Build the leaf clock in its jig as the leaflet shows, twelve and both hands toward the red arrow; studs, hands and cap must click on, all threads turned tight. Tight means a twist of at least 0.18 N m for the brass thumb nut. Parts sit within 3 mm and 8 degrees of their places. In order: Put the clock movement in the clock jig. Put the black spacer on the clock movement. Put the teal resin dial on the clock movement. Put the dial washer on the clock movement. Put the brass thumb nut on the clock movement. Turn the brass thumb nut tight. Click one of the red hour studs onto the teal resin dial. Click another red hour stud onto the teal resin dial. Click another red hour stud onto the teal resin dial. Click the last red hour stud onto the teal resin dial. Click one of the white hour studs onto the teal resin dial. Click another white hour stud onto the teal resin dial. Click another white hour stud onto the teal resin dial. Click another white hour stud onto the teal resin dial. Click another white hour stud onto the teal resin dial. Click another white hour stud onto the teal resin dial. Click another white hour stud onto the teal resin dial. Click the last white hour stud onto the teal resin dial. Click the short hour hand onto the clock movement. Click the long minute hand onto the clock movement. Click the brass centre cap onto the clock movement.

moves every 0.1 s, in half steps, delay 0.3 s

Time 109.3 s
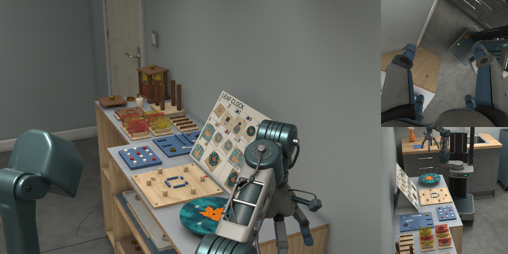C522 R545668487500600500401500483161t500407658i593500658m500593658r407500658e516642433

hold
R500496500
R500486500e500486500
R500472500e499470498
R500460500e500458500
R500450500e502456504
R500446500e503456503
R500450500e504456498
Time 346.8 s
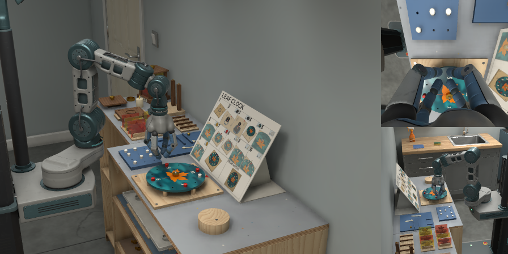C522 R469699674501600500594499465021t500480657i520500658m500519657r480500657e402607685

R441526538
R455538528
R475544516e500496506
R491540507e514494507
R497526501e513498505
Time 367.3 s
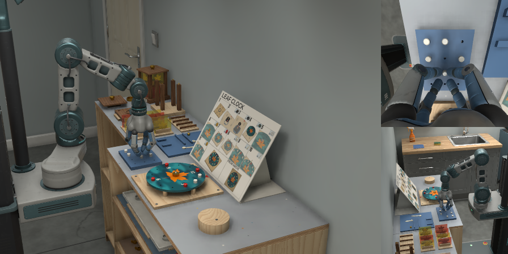C522 R449711703500600500594500465021t500480658i520500657m500520657r480500658e389607690

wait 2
Rt500505500i495500500m500495500r505500500
hold
Rt500506500i495500500m500495500r505500500
Rt500506500i495500500m500495500r506500500
Rt500506500i495500500m500495500r506500500
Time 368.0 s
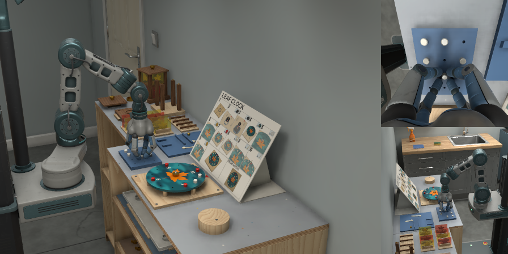C522 R449714703500600500594500465020t500481658i520500657m500519657r481500658e392608690

Rt500502499i498500499m500497499r503500499
Rt500504497i493500496m500493496r507500496
Rt500505496i492500495m500491495r508500495
R500490500m500492495r508500495
R501470498
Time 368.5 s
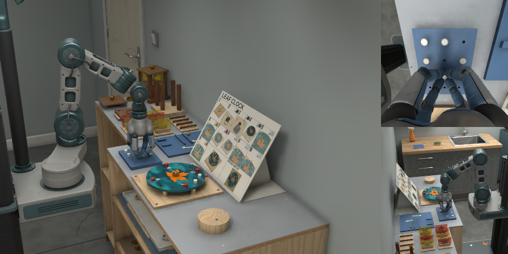C522 R449714703500600500594500465010t500486659i515500659m500515659r486500659e391608690

R506456489
R511450476
R519456460
R528468442
R535482423
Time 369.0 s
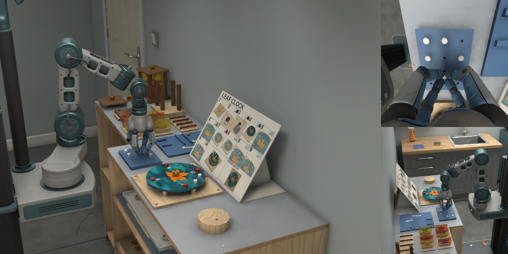C522 R450708702500600500594500465009t500487657i514500657m500514657r486500657e388607689

R541492413
R543498407
R544500403
R544500403
R544500403
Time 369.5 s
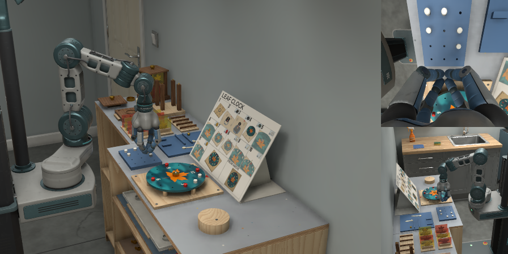C522 R457701686500600500594500465009t500487657i514500657m500514657r486500657e391607688

R544500403e561508474
R544500403e560510469
R544500405e563510463
R544500403e563510457
R543502407e559512456
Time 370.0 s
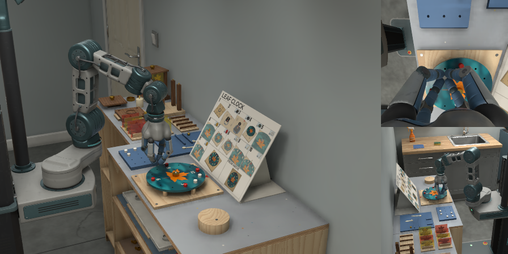C522 R468701662500600501594501465009t500487657i514500657m500514657r486500657e407608682

R538504416e555514456
R530510436e543512465
R519516460e528508476
R509514482e514504490
R502506494e499502497
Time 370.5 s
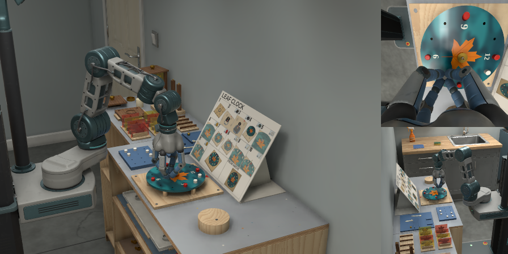C522 R481701635499600501594501465009t500487657i514500657m500514657r486500657e424611671

hold
hold
hold
R500510500
R500518500
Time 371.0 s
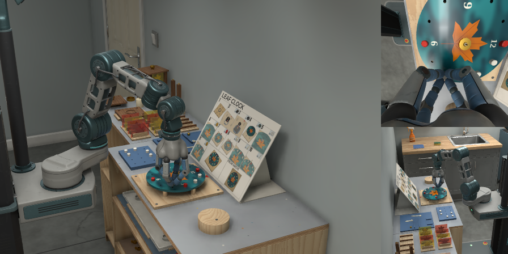C522 R484704629500600500594500465009t500487657i514500657m500514657r486500657e428613667

R500514500
hold
hold
R500500500t500503498i495500497m500495497r505500497
Rt500501499i498500499m500498499r502500499
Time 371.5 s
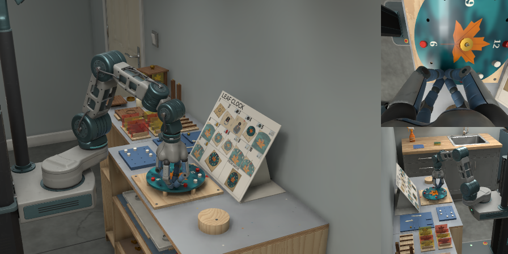C522 R484706629500600500594500465009t500487657i514500657m500514657r486500657e429613667

Rt500499500i501500500m500501500r499500500
Rt500497500i503500500m500503500r497500500
Rt500497500i503500500m500503500r497500500
hold
Rt500498500m500501500
R500496500r499500500
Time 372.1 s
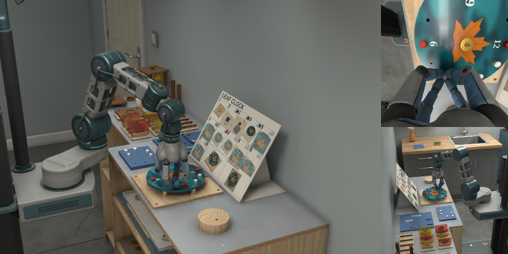C522 R484706629500600500594500465013t500484657i516500657m500516657r484500657e429613667

R500494500
R500494500
R500496500
hold
hold
Rt500505500i495500500m500496500r505500500
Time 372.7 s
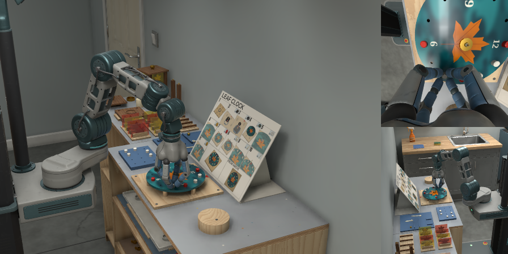C522 R484706629500600500594500465017t500482657i518500657m500518657r482500657e428613667

hold
Rm500496500r505500500
Rt500505500i495500500m500495500r505500500
Rt500505500i495500500m500495500r505500500
Rt500505500i495500500m500495500r505500500
Rt500506500i494500500m500495500r506500500
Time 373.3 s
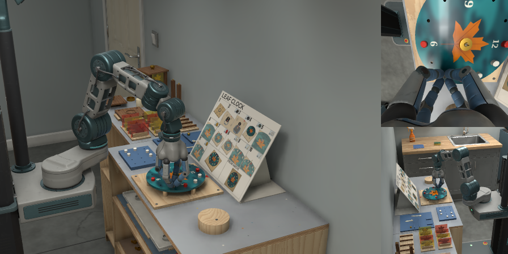C522 R484705629500600500594500465010t500486657i514500657m500515657r486500658e428613667

Rt500502499i499500499m500493499r501500499
Rt500504498i494500497m500494497r506500497
Rt500507495i489500494m500490494r511500494
R500506500i489500494r511500494
R500510500t500508496i489500494r511500494
